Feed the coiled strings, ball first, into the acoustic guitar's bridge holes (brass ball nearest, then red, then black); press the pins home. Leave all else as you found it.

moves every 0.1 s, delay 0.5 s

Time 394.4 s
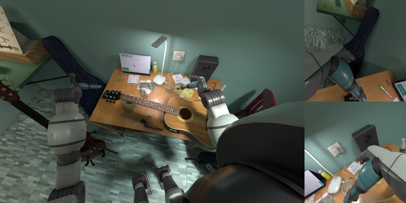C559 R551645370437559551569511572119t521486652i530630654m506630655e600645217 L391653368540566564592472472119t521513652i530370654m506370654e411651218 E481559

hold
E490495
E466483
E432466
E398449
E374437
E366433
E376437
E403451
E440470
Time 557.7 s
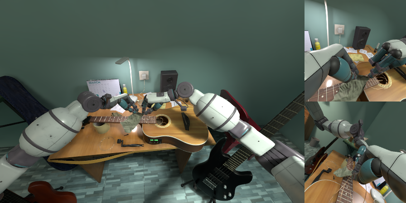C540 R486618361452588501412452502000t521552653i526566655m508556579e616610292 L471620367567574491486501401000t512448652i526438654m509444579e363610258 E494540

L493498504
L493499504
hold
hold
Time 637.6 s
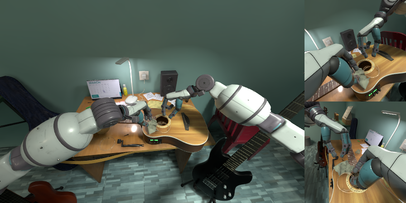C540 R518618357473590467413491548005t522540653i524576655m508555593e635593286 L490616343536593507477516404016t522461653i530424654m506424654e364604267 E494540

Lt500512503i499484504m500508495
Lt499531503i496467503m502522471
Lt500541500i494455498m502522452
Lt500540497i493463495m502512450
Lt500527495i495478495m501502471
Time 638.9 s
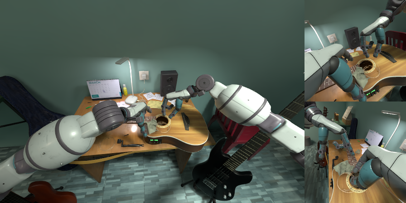C540 R518618357473590467413491548005t522540653i524576655m508555593e635593286 L490616342536593508485514402084t521513652i521371653m509447596e366607267 E494540

L506508498499490497500t500491500i500509500
L505508498499490497500t500490500i500509500
L506508498499490497500t500489500i500510500
L506509498499490497500t500490500i500509500e513513499
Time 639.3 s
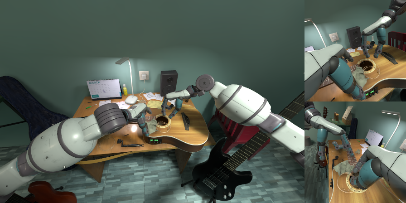C540 R518618357473590467413492548005t522540653i524576655m508555593e635593286 L491617342538592509490514402075t521506653i521375654m508446593e368610266 E494540

L506508498499490497500t500490500i500510500
L506508498499490497500t500491500i500510500
L506509497499490497500t500491500i500511500
L505507498499493498500t500491500i501511500
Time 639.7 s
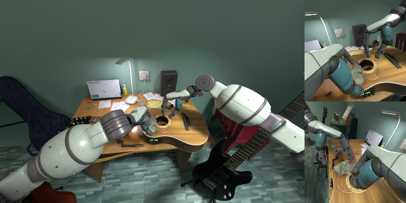C540 R518618357473590467413492548005t522540653i524576655m508555593e635593286 L494620341541590514506512401053t521492653i522390655m509446593e374617265 E494540

L502503499499496499500t500491500i501511500
Lt500490500i501511500
L500500500t500490500i501511500
Lt500490500i501507500
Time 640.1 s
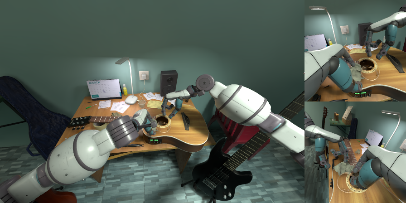C540 R518617357473590467413492548005t522540653i524576655m508555593e635593286 L496623341543589518521510403035t521479653i522403655m509446593e379622264 E494540

Lt500496500i501505500
hold
L501500500500501501500t500499499i500504499
L504501502498505505500t500500499i500502499
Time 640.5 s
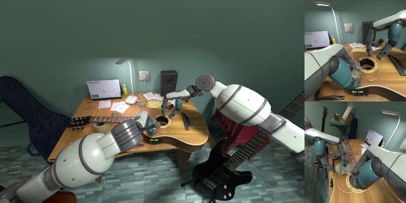C540 R518617357473590467413491548005t522540653i524576655m508555593e635593286 L497625340543588520528509404018t521469654i523416655m509446593e382625263 E494540

L507503505496510510500t500502500i499498500
L509503507495513513500t500504500i499494500
L509503506494514514500
L509503505494514514500t500502500e508479531
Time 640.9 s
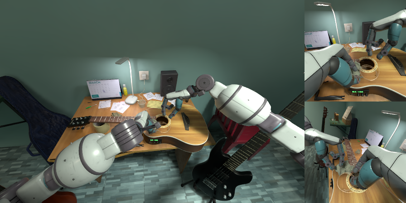C540 R518617357473590467413491548005t522540653i524576655m508555593e635593286 L497625340543588520527509404006t521461654i524424655m509446593e383625263 E494540

L508503505495513513500
L505506504496509509500
L503508502498505505500
L501510501
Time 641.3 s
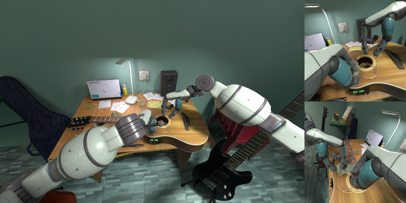C540 R518617357473590467413492548005t522540653i524576655m508555593e635593286 L499626341537592514518508402006t521462653i524424655m509446593e384622270 E494540

L500511500
L500511500
L500510500
L500506500
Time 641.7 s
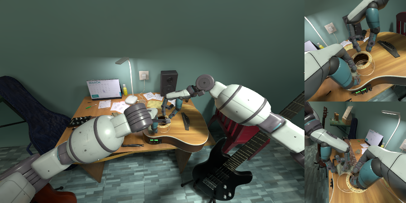C540 R518617357473590467413492548005t522540653i524576655m508555593e635593286 L502628343520598502499502400011t521464653i523420655m509446593e387615280 E494540

L500503500
hold
hold
hold
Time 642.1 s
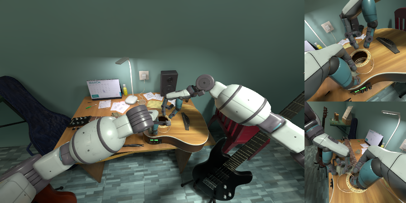C540 R518617357473590467413491548005t522540653i524576655m508555593e635593286 L502632343517598500496500400011t521464653i523420655m509446593e388616279 E494540

hold
hold
hold
hold
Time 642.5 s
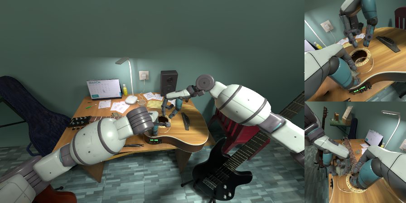C540 R518617357473590467413491548005t522540653i524576655m508555593e635593286 L502634343518598500496501400011t521464653i523420655m509446593e388617279 E494540

hold
hold
hold
hold
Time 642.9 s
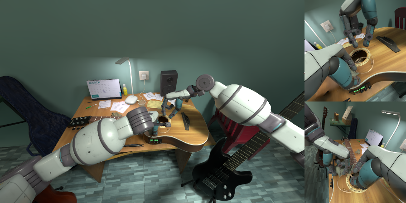C540 R518617357473590467413491548005t522540653i524576655m508555593e635593286 L502634343518598500496501400011t521464653i523420655m509446593e388617279 E494540

hold
L500501500t500498500i500501500
Lt500495500i500504500
L500501500
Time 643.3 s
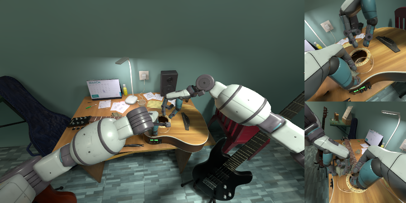C540 R518617357473590467413491548005t522540653i524576655m508555593e635593286 L502634343518598500496501400011t521464653i523420655m509446593e388617279 E494540

Lt500496500i500504500
Lt500496500i500504500
Lt500496500i500504500
Lt500496500i501505500
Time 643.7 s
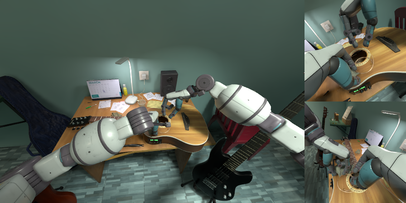C540 R518617357473590467413491548005t522540653i524576655m508555593e635593286 L502634343518598500496501400011t521464653i523420655m509446593e388617279 E494540

Lt500496500i501505500
Lt500496500i501505500
Lt500496500i500505500
Lt500496500i500505500
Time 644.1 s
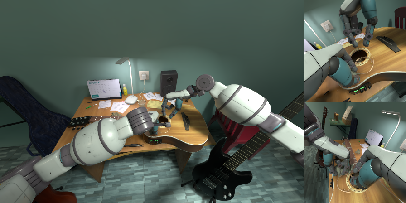C540 R518617357473590467413491548005t522540653i524576655m508555593e635593286 L502634343518598500496501400003t521459653i524425655m509446593e388617278 E494540

Lt500495500i501506500
Lt500495500i501506499
Lt500494499i501507498
Lt500495499i501505499
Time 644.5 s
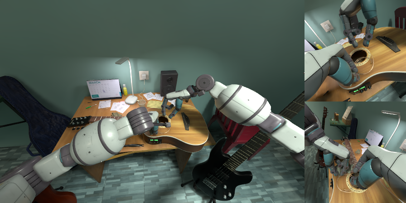C540 R518617357473590467413491548005t522540653i524576655m508555593e635593286 L502634343518598500496501400000t521455653i525429655m509446593e388617278 E494540

Lt500490497i501510497m500500499
Lt501485495i503516495m500501496
Lt501481493i503519493
Lm500500496
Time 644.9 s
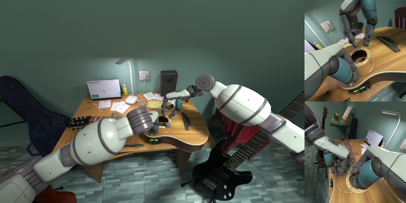C540 R518617357473590467413491548005t522540653i524576655m508555593e635593286 L502634343518598500496501400000t522453654i525433656m509446593e388617278 E494540

Lt501482494m500500496
Lm500500496
Lm500500496
Lm500500496
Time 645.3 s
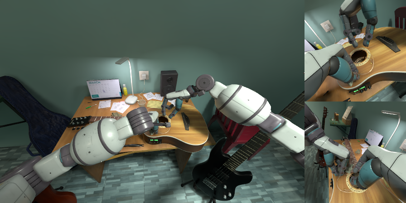C540 R518617357473590467413491548005t522540653i524576655m508555593e635593286 L502634343518598500496501400000t521452654i525433656m509446592e388617278 E494540

Lm500500496
Lm500500496
Lm500499497
hold
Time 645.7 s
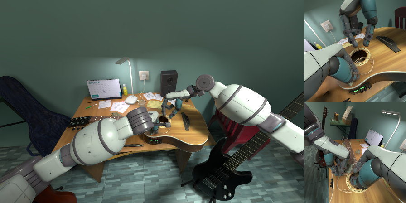C540 R518617357473590467413491548005t522540653i524576655m508555593e635593286 L502634343518598500496501400000t522452654i525434656m509446586e388617278 E494540

Lm500498498
hold
hold
L500496500
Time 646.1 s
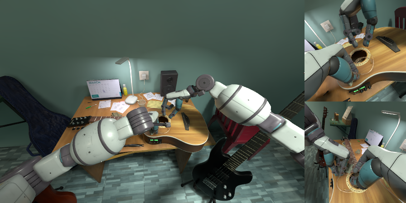C540 R518617357473590467413491548005t522540653i524576655m508555593e635593286 L502634343518598500496501400000t522452654i525434656m509446581e388617278 E494540

L500492500
L500489500
L500489500
L500489500e500493507
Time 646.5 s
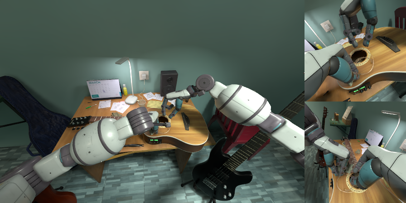C540 R518617357473590467413491548005t522540653i524576655m508555593e635593286 L502634343518598500496501400000t522452654i525434656m509444579e388617278 E494540

L500490500
L500493500
L500497500
hold
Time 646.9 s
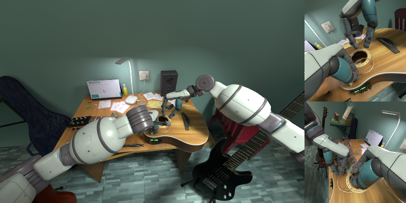C540 R518617357473590467413491548005t522540653i524576655m508555593e635593286 L502632343518598500496501400000t522452654i525434656m509444578e388616279 E494540

hold
hold
hold
hold
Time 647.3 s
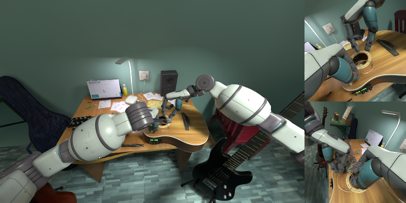C540 R518617357473590467413492548005t522540653i524576655m508555593e635593286 L502628343518598500496501400000t522452654i525434656m509444578e388614281 E494540

hold
hold
hold
hold
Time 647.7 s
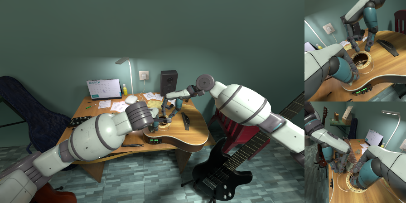C540 R518617357473590467413491548005t522540653i524576655m508555593e635593286 L502628343518598500496501400000t522452654i525434656m509444578e388614281 E494540

hold
hold
hold
hold
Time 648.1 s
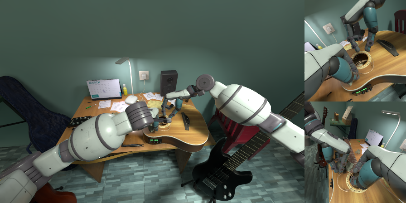C540 R518617357473590467413491548005t522540653i524576655m508555593e635593286 L502628343518598500496501400000t522452654i525434656m509444578e388614281 E494540

hold
hold
hold
hold
